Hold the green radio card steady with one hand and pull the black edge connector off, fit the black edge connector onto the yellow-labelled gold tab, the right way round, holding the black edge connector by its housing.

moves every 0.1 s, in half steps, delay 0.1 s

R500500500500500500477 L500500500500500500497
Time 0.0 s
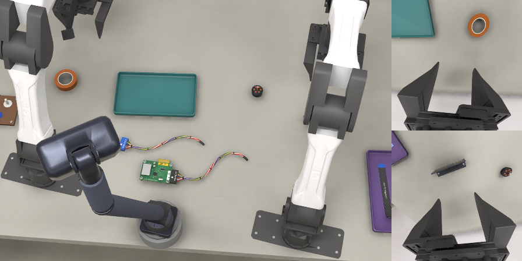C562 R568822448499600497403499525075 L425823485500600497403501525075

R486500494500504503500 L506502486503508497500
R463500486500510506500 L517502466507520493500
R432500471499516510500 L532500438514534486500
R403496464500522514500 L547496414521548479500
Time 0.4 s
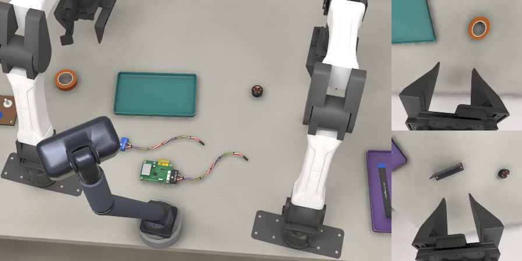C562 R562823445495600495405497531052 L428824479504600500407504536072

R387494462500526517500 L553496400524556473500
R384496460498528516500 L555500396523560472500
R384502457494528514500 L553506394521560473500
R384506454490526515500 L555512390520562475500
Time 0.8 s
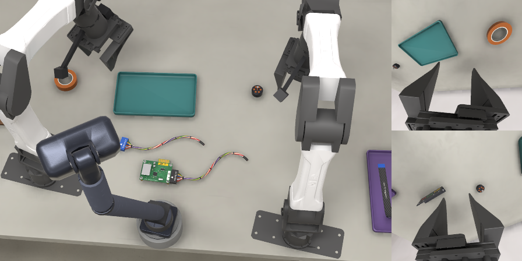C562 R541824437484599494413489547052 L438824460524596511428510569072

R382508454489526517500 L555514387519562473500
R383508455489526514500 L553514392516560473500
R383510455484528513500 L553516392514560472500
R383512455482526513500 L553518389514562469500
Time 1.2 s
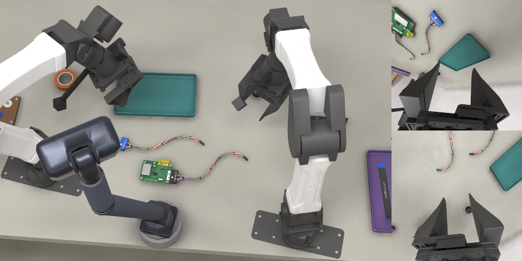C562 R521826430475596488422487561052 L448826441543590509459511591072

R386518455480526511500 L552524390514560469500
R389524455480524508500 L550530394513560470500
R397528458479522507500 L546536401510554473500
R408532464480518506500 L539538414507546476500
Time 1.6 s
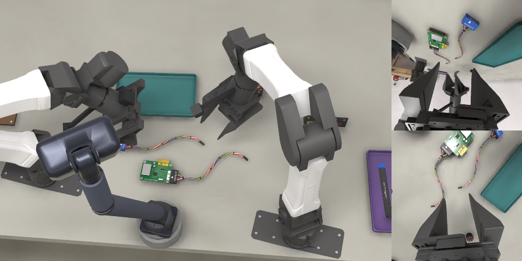C562 R497830420465591479435493576052 L459831418563578492506505600072

R430534471482514504500 L527534434506536480500
R449534477484510501500 L520528449504526484500
R468526484489508500500 L513518468504516490500
L507510484501508496500
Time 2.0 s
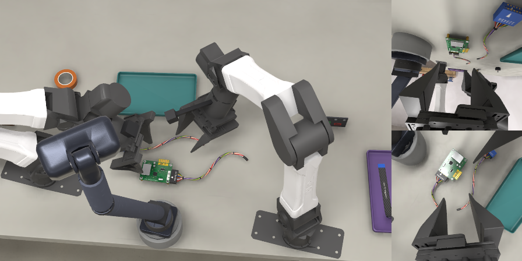C562 R487835416462589474441499581052 L463836408568571482525500597072

hold
hold
L499508499500500500503
L499516501499500504500
L496528504496500507500
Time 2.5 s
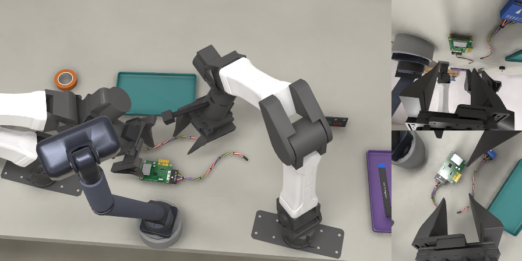C562 R486835416462589474442499581052 L464837407568571482526500597075

L494544508494502511500
L493552510494502511500
L494552506
L496544501496502504500
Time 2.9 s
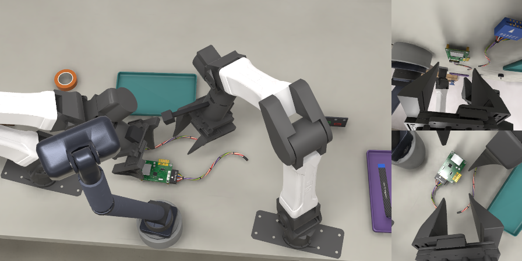C562 R486835416462589474442499581052 L463844409563575479526505597075

L497534500
L497528500
hold
L497512497
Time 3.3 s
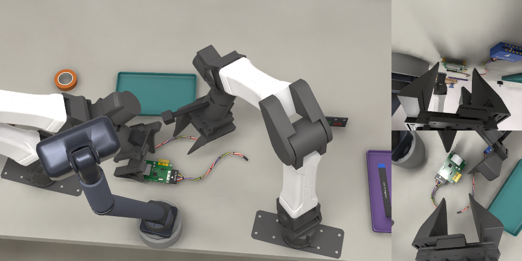C562 R486835416462589474442499581052 L462850409562576479526506596075

hold
L499506499500500500460
L499506499500500500460
L497506500500500500460
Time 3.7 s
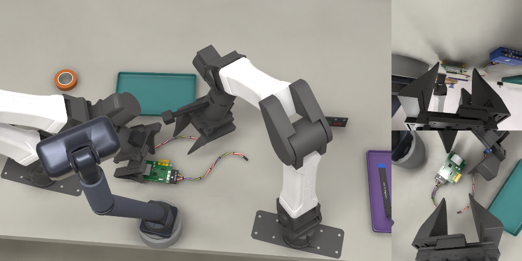C562 R486835416462589474442499581052 L462850409562576478526506596057

L497506500500500500460
L497506497500500500490
L496506499500500500490
L496506499499500501490
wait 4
R503478500 L510482504499498493500
R510452504 L524460510502496484500
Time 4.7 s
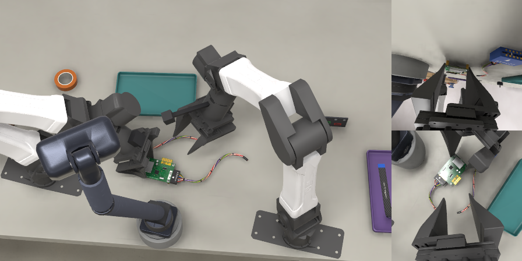C562 R486835416462589474442499581052 L463850409562575479526506596049

R508444509 L539442514503486477500
R506450511 L549436519504476476500
L549448522507468479500
R501476504 L542464517510464485500
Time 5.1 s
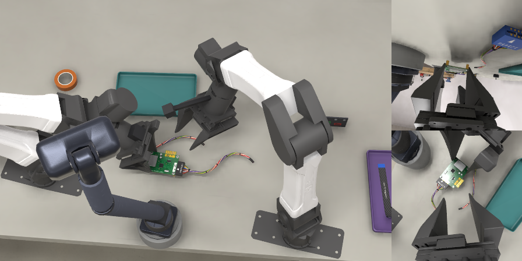C562 R488828417463589471442502581052 L468843412571569487515503599049

R500484503 L534476512510462487500
L528480509510462487500
L523484506510462490500
L516490502507460493500
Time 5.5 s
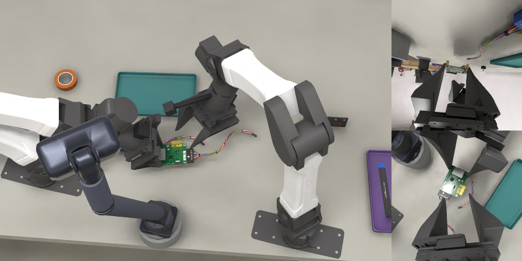C562 R488828417463589472442502581052 L472840413575565509491497600049

L509494497506460497500
L507490493504460496500
L504486490504460496500
L500488486504460496500
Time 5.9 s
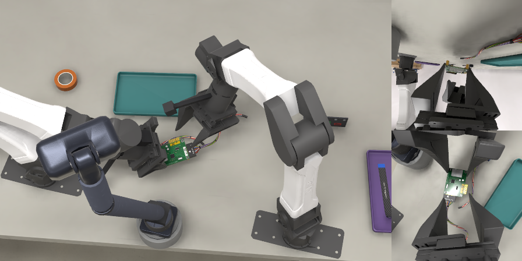C562 R488828417463589472442502581052 L472841413570564531465493593049

L494496483500460500500
R500486503 L493508482496462504500
R499496501500498503500 L493522484489470508500
R497508497499498501500 L497532486483478511500
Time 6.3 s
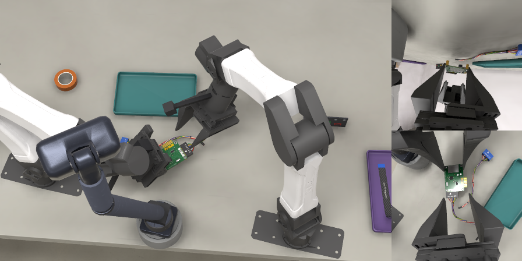C562 R488828417463589472442502581052 L470841410561565546445492583049

R497528494494500500500 L502530487482486510500
R497548491490500499500 L506522489486492506500
R499556487489500497500 L503520494493496504500
R497548489490500499500 L496522499497498506500
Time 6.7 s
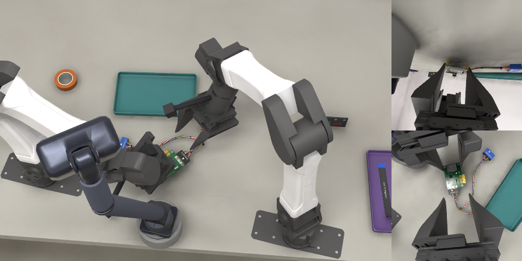C562 R488833416464588469441504581052 L469848408550574545437495578049

R496538490493498499500 L473532498497502514500
R494530491493498499500 L443548497494504528500
R496520493 L438550497494504531500
L439550495
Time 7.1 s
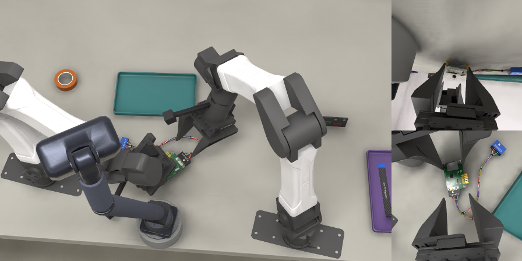C562 R488839415465587466441508580052 L469849408550574545438495578049

hold
hold
R497516491499500501500
R499526487500500503500
R499536484
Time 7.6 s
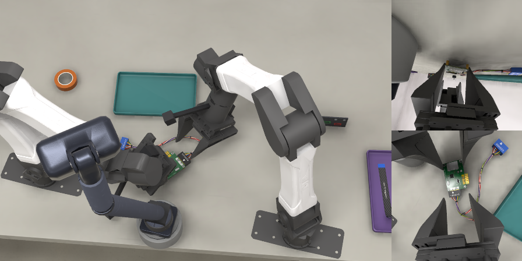C562 R488840414465587466441507580052 L469849408550574545437495578049

R496536487497502503492
R492530491
R493524493
R496518493
